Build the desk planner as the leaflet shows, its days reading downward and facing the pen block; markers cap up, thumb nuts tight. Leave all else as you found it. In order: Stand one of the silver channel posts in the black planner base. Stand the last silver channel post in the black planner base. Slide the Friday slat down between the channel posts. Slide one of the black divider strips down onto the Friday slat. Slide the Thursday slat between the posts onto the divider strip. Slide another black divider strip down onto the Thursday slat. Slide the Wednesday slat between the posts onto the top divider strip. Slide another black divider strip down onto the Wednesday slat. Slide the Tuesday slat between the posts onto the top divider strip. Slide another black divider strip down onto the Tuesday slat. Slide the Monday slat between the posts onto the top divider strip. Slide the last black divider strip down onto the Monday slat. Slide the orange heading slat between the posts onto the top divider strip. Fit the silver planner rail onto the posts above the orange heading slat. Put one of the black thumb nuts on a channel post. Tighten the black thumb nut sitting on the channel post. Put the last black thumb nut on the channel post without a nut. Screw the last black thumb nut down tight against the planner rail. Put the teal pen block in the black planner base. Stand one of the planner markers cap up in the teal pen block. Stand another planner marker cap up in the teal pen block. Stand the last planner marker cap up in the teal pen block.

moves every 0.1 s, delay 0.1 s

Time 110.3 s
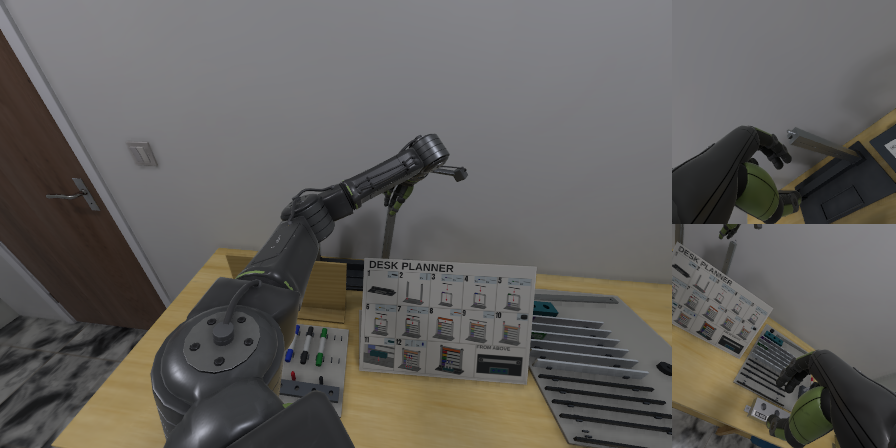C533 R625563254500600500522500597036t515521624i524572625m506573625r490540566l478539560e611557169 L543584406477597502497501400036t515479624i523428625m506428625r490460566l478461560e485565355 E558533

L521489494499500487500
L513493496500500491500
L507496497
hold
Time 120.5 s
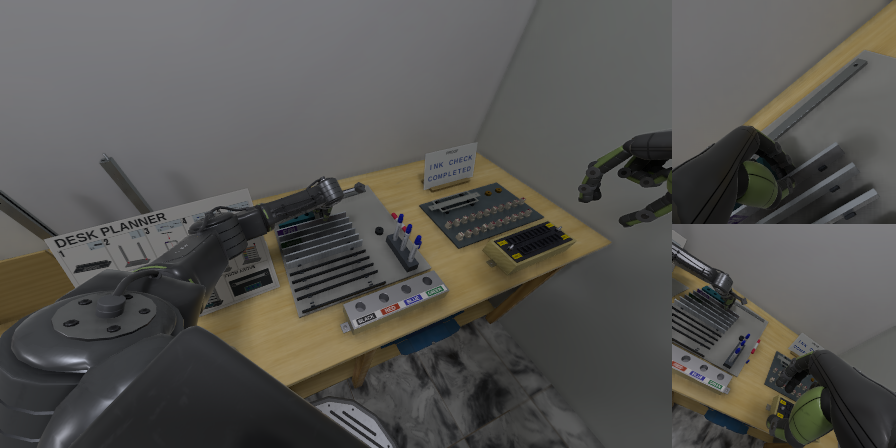C547 R597557313500600499473501596036t515521624i524572625m506573625r490540566l478539560e625552232 L490651402501600500536499407000t515460624i523446625m507446625r490460564l479461558e441592327 E529547

Li494527484m498524483r500500497
Lr500500497l500500498
Lr500500497l500500498
hold
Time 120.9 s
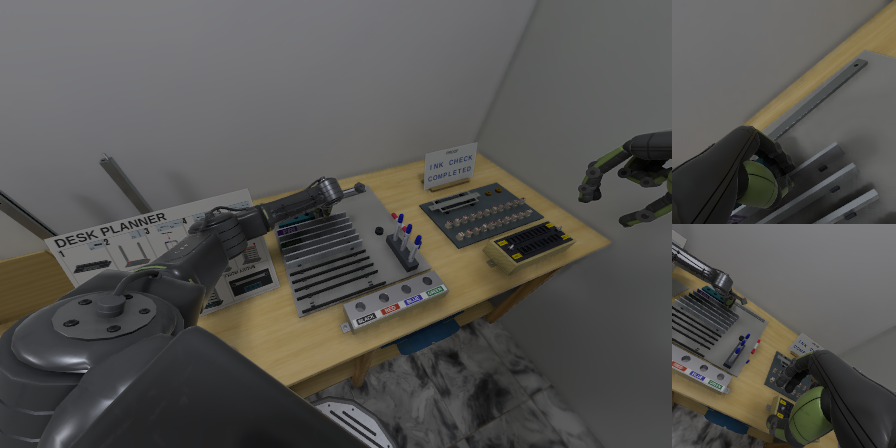C547 R597557313500600499473501596036t515521624i524572625m506573625r490540566l478539560e625552232 L490651402501600500536499407000t515459623i524446625m506446625r490460561l479460555e441592327 E529547

Lr500499497l500499498
L500499498
hold
Lr499499499l500499499
hold
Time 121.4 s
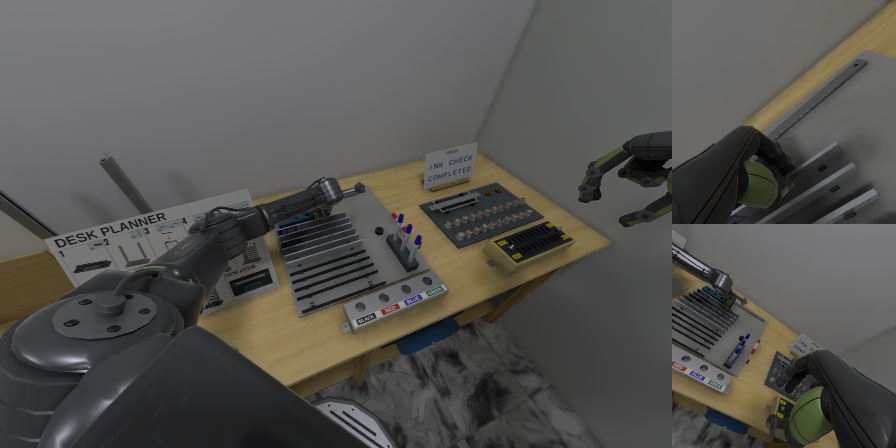C547 R597557313500600499473501596036t515521624i524572625m506573625r490540566l478539560e625552232 L490651402501600500536500407000t515459623i524446625m506446625r490459557l478458552e441592327 E529547

hold
L500493498r500498499
L500486498
L501475499
L499466500
